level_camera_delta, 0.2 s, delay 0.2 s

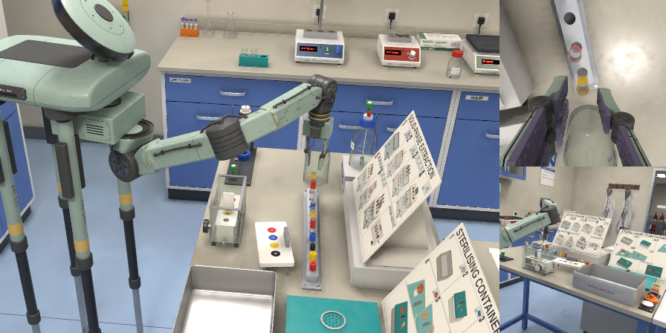R 230 875 1600, -1 100 0, -95 -1 31, 30. Base. Camera 1026, 1 49 87, 100 -3 0

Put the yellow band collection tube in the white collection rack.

R500515500500500499500 B500500500
